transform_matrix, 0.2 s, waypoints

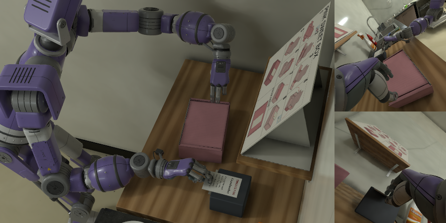R 612 -241 920, 85 -17 -50, 49 -10 87, 3, tips 15 36 125, 24 53 126, 7 54 127, -10 40 66. L 614 96 973, 0 0 -100, -2 100 0, 41, tips 15 -19 124, 24 -75 125, 6 -75 125, -10 -40 66. Base. Camera 665 -1230 2304, -12 67 -73, 99 13 -4
right matrix: 0.196 0.488 0.851 0.612 0.981 -0.100 -0.169 -0.241 0.002 0.867 -0.498 0.920; gripper: 0.003; thumb: 0.015 0.036 0.125; index: 0.024 0.053 0.126; middle: 0.007 0.054 0.127; ring: -0.010 0.040 0.066
left matrix: -1.000 -0.025 0.001 0.614 -0.025 1.000 -0.004 0.096 0.000 -0.004 -1.000 0.973; gripper: 0.041; thumb: 0.015 -0.019 0.124; index: 0.024 -0.075 0.125; middle: 0.006 -0.075 0.125; ring: -0.010 -0.040 0.066
base: 0.000 0.000 0.000

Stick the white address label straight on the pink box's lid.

right matrix: 0.196 0.490 0.850 0.613 0.981 -0.100 -0.169 -0.242 0.002 0.866 -0.500 0.919; gripper: 0.000; thumb: 0.016 0.047 0.121; index: 0.022 0.044 0.123; middle: 0.006 0.048 0.123; ring: -0.010 0.040 0.064
left matrix: -1.000 -0.025 0.000 0.614 -0.025 1.000 -0.004 0.095 0.000 -0.004 -1.000 0.973; ring: -0.010 -0.041 0.066
